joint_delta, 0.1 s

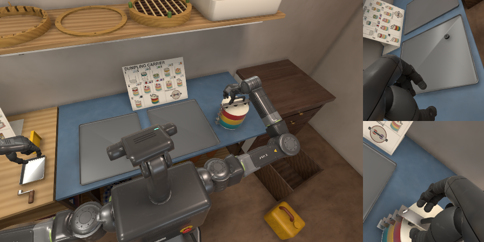R joints 82 91 -57 97 85 -75 11, 429 -532 248, 0 -1 -100, 100 -8 0, 35, tips 16 22 125, 23 72 126, 6 71 125, -10 40 66, -22 39 59. L joints 92 85 -62 89 123 -98 -56, 368 445 272, 0 0 -100, -34 94 0, 18, tips 15 -23 124, 15 -70 125, 6 -44 74, -10 -40 66, -22 -40 59. Torso joints 266. Base. Camera -168 30 985, 57 -26 -78, -36 -93 5

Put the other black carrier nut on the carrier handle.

R475499495636456511649501t500500500m500500500r500500500l500500500 L500500500500500500500499t500501501i500500500m500501499r500500500l500500499 B500500500
